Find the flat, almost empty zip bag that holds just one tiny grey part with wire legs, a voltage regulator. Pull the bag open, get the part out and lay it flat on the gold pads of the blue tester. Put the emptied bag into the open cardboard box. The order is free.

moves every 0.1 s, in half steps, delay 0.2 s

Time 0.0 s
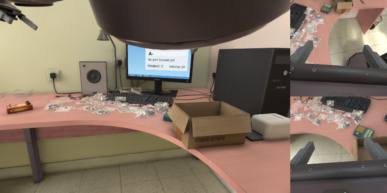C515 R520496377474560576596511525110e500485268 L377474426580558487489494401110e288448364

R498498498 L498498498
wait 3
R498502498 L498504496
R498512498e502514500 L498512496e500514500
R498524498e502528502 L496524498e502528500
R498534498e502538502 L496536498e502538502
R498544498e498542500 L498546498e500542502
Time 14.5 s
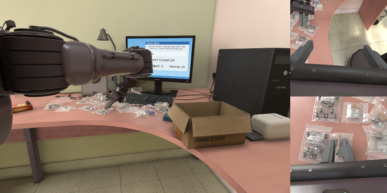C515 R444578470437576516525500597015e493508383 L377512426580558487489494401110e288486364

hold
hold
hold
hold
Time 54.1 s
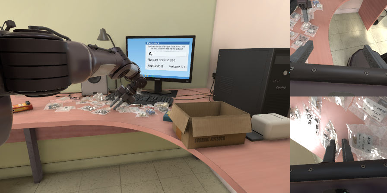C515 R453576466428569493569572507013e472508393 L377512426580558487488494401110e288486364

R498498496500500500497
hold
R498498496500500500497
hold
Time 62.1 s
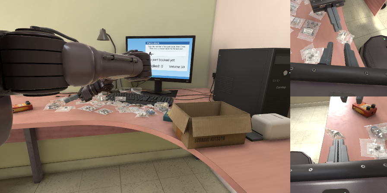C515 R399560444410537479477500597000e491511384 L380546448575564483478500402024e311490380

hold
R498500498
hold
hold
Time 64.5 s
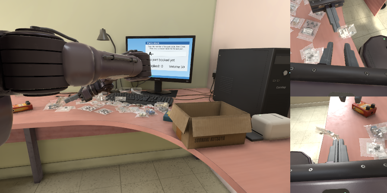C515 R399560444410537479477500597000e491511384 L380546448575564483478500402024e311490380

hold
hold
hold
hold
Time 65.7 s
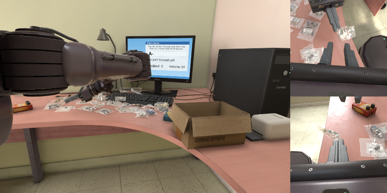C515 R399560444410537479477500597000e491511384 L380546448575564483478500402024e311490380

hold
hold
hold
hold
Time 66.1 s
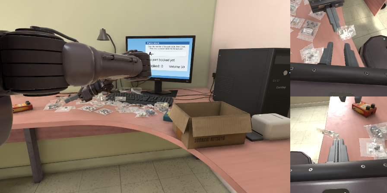C515 R399560444410537479477500597000e491511384 L380546448575564483478500402024e311490380

R498504518
R496512536
R493516542
R496514540 L498500496
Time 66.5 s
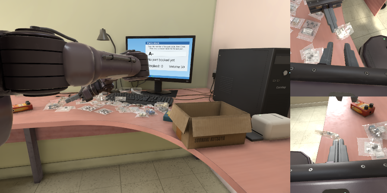C515 R398562450410537479477500597000e487511387 L380546448575564483478500402024e311490380

R497506524
hold
hold
hold
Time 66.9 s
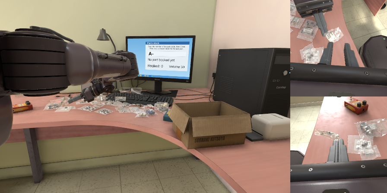C515 R398564454410537479477500597000e480511390 L380546448575564483478500402024e310490380

hold
hold
hold
hold
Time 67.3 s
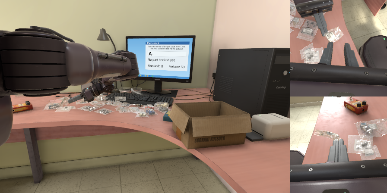C515 R398564454410537479477500597000e480511390 L380546448575564483478500402024e311490380

hold
hold
hold
hold
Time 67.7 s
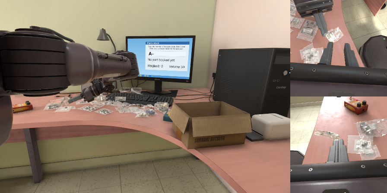C515 R398564454410537479477500597000e480511390 L380546448575564483478500402024e311490380

hold
hold
hold
hold
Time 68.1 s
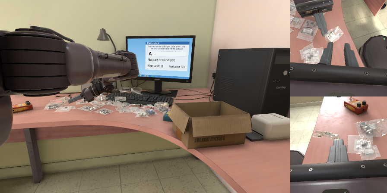C515 R398564454410537479477500597000e480511390 L380546448575564483478500402024e311490380

hold
hold
hold
hold
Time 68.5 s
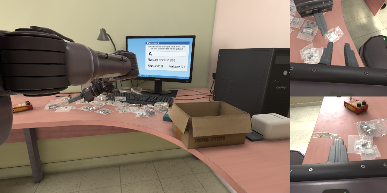C515 R398564454410537479477500597000e480511390 L380546448575564483478500402024e311490380

hold
hold
hold
hold
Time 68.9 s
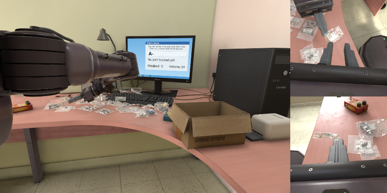C515 R398564454410537479477500597000e480511390 L380546448575564483478500402024e311490380

hold
hold
hold
hold
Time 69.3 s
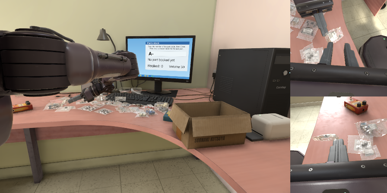C515 R398564454410537479477500597000e480511390 L380546448575564483478500402024e311490380

hold
hold
hold
hold
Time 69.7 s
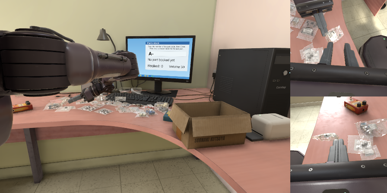C515 R398564454410537479477500597000e480511390 L380546448575564483478500402024e311490380

hold
hold
hold
hold
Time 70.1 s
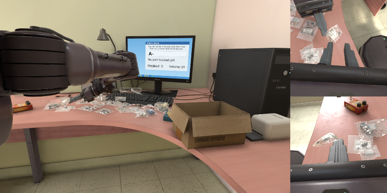C515 R398564454410537479477500597000e480511390 L380546448575564483478500402024e311490380

hold
R494512497504504484500
R488526497508506469500
R489528495508506465500
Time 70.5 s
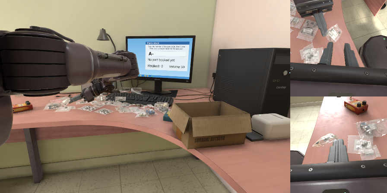C515 R397566454413545481479500598000e481510390 L380546448575564483478500402024e311490380

R490528497506506466514
R494520499504504480500
R498510500
R504502504
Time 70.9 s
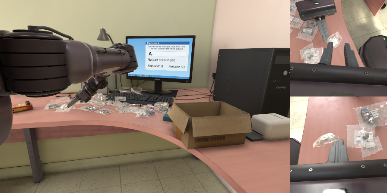C515 R395571454422561486482500598003e479505391 L380546448575564483478500402024e311490380

R505498507500500500500
R505494509
R509490511500500498500
R515480508500504496500
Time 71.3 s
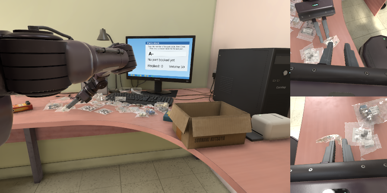C515 R396572456422561486482500598014e477504391 L380546448575564483478500402024e311490380

R522470504501506492500
R526466503501506490500
R522470502501506492500
R514482502500504496500
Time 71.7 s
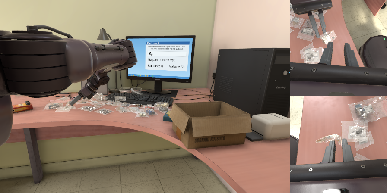C515 R401566458425565489486500599014e479500391 L380546448575564483478500402024e310490380

hold
hold
hold
hold
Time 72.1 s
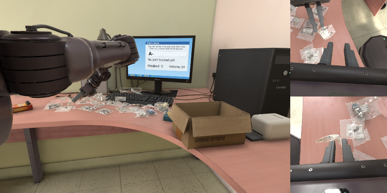C515 R402564459426567491487500599014e480498390 L380546448575564483478500402024e311490380

hold
R498498496
hold
R500498496
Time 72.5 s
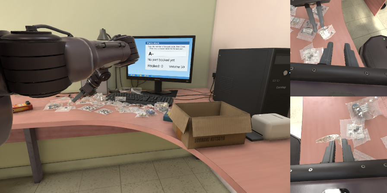C515 R402564459426567490487500599014e480498390 L380546448575564483478500402024e311490380

hold
hold
hold
hold
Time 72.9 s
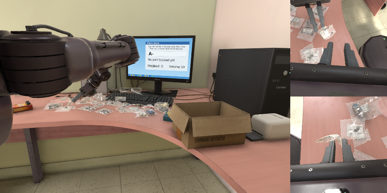C515 R402564458426567490487500599014e480498390 L380546448575564483478500402024e311490380

hold
hold
hold
hold
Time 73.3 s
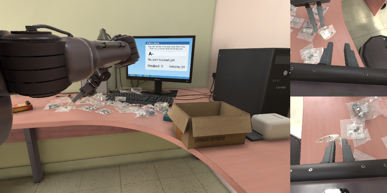C515 R402564458426567490487500599014e480498390 L380546448575564483478500402024e311490380

hold
R498498496
hold
hold
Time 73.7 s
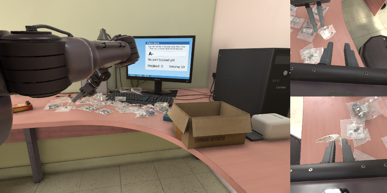C515 R402564458426567490487500599014e480498390 L380546448575564483478500402024e311490380

hold
hold
hold
hold
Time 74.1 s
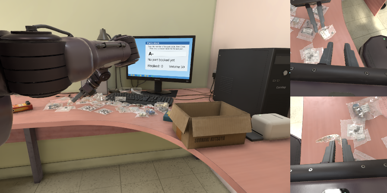C515 R402564458426567490487500599014e480498390 L380546448575564483478500402024e311490380

hold
hold
hold
hold
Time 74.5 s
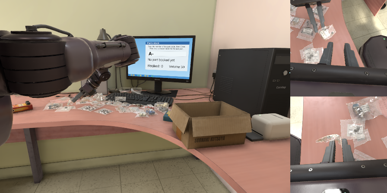C515 R402564458426567490487500599014e480498390 L380546448575564483478500402024e311490380

hold
hold
hold
hold
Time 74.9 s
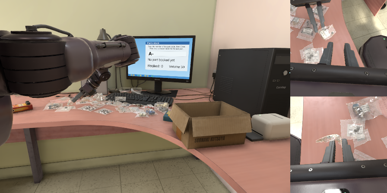C515 R402564458426567490487500599014e480498390 L380546448575564483478500402024e311490380

hold
hold
hold
hold
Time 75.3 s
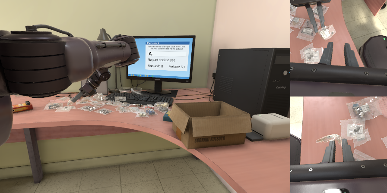C515 R402564458426567490487500599014e480498390 L380546448575564483478500402024e311490380

hold
hold
R497500492491512495500 L505504491500486498489
R495500487479524490500 L510506483500470496500
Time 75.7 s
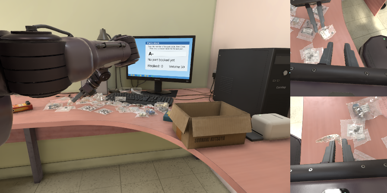C515 R402564458426567490487500599014e480498390 L380546448575564483478500402024e311490380

R494498485477526489500 L506504481503466494500
R494498483477526491500 L506500485503466494500
R496502483475526491500 L508502485502464496500
R496502485475526489500 L508504485502464496500
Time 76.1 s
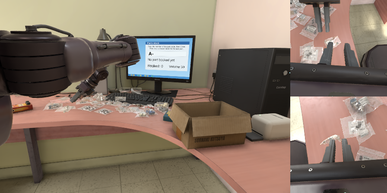C515 R401564455430571493510520598014e482499389 L382547444579561506506501400013e294501372

R494500485477526489500 L508502485503466494500
R494500485477528489500 L506502485503466494500
R496500483475528489500 L506504485501466494500
R496500483475526491500 L506504485501466494500
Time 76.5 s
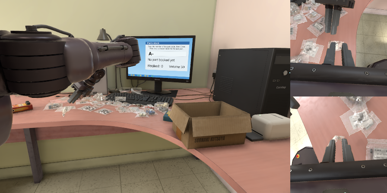C515 R400565453434575493529534590014e482499389 L383548442577559525530502404013e284508363

R496502483477526491500 L506504483502464496500
R496500483477526491500 L506504483502464496500
R498500484477526489500 L506504483502466496500
R494500485477526489500 L506506487502466496500
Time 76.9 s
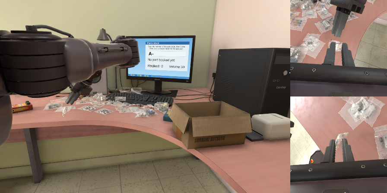C515 R399565450438578492549547574014e481500390 L385549438569556546555502416013e279512357

R494500485475526489500 L507508493503466494500
R496500485477524491500 L510516499503466494500
R497498490487514494500 L517526514502466496500
L519530524504468496500
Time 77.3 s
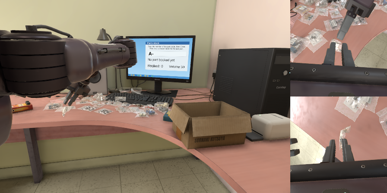C515 R398565446443581488567554551014e479500391 L387552437555552566577500436013e280516357

L512520517504480498500
L504504504
hold
R500498496
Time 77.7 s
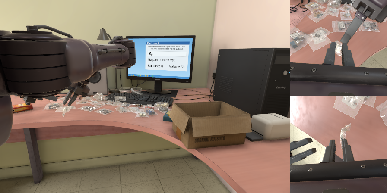C515 R398565446444582488567554550014e478500391 L389556441547550573584500446013e284520361

L500500498500500500500
hold
hold
R502500498
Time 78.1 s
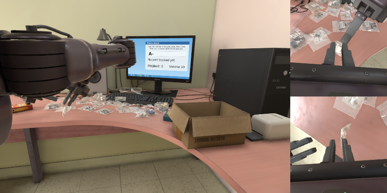C515 R398565446444582488567554551014e478500391 L389556441547550573584500446013e284520361

hold
hold
hold
hold
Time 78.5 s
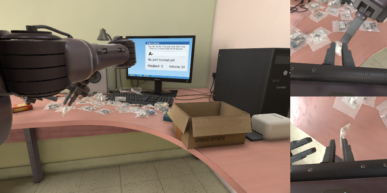C515 R398566446444582488567554551014e478500391 L389556441547550573584500446013e284520361

hold
hold
hold
hold
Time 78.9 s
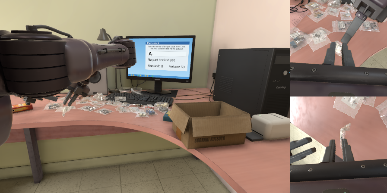C515 R398566446444582488567554551014e478500391 L389556441547550573584500446013e284520361

hold
hold
hold
hold
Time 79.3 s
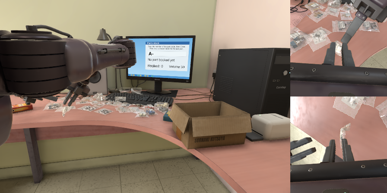C515 R398566446444582488567554551014e478500391 L389556441547550573584500446013e284520361

hold
R504500500510490503540 L499504494498500502540
R510500501521478506540 L497510490494502503540
R512500501525474509540 L499512488493502505540
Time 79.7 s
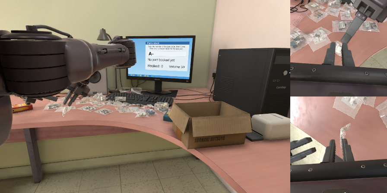C515 R398566447443581489565553554014e479500390 L389557440547551572584500446013e284520361

R512498501525476509540 L499512488493502505540
R512500501523476507540 L499514488491502505540
R512500501523474507500 L497512488491502505538
R510500501523474509500 L497512488493502505500
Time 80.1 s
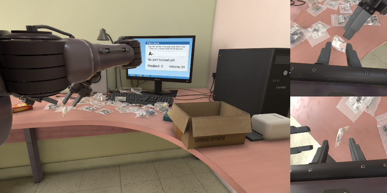C515 R401566448440580493549544575059e484500388 L389560438546557568583500444046e285519362

R510500501523476509500 L497512488493502505500
R512500501523476507500
R510500501523476507500
R510500501523476509500
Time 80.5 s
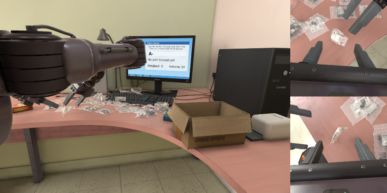C515 R404566448436577495531531590070e488500386 L388562436545561565582500443070e286519363

R510500499523474509500
R512500499523474507500
R512498501525476507500
R510500501525476507500
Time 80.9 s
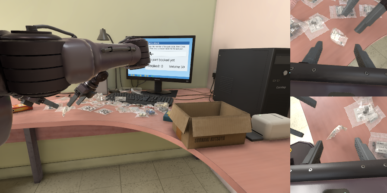C515 R406567449432574496510515598070e490500385 L388562436545561565582500443070e286519363

R508500499521478506500
R504498498513486506500
R502498498
hold
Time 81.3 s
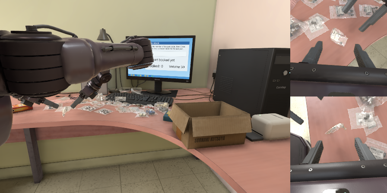C515 R408567449429570496494499600070e492500383 L388562436545561565582500443070e286519363

hold
hold
hold
R498498498 L500498498
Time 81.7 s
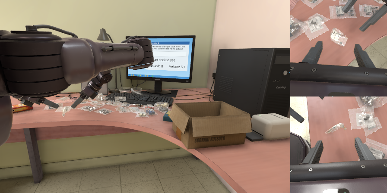C515 R408567450429570496494500600070e493500383 L388562436545561565582500443070e286519363

R496498498
L500498500
hold
L500498498
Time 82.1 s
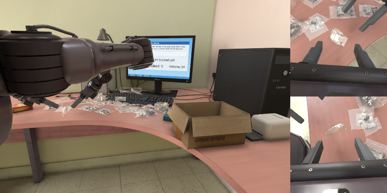C515 R408567450429570496495500600070e492500383 L388562436545561565582500443070e286519363

hold
hold
R497496488502514504497 L487498505500514500470
R494494479503530508500 L475496509500526500500
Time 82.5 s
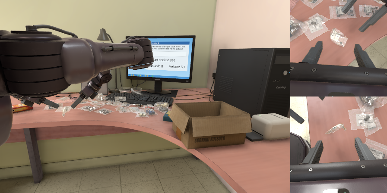C515 R408567449429570497496499600070e492500383 L388562436546562564581500442070e286519363

R495492477505536513500 L469494511500528500500
R495492477505534513500 L469496511500528500500
R496492479505534513497 L468498513500530500500
R496492479505534513500 L466498512500530500500
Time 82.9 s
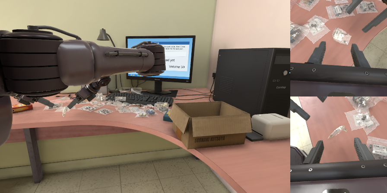C515 R407565444425564519522497597064e504506373 L381562439558562553567500426040e281517358

R496492477505534513497 L469496511500528500500
R495492477505534513500 L469496511500528500500
R496494477505534513497 L469496511500528500500
R496496479505534513500 L471498509500526500500
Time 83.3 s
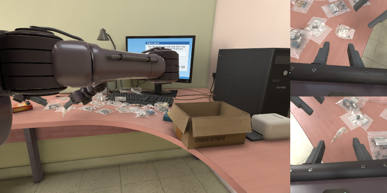C515 R406564441427557538545498589061e512510364 L375561442568562540551501414040e279515357

R494500485505534513497 L483498504500516498500
R491508493507534511500 L494498499
R486516498511534509497
R483518504513532510500
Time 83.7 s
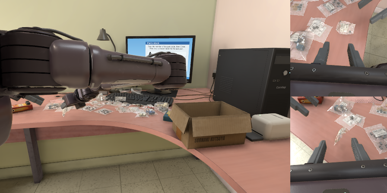C515 R405564438435548559567500574055e514513360 L371561443573561531539500408040e279514357

R483520508511532509497
R483522510509530509500
R484518514508518505497
R486514519
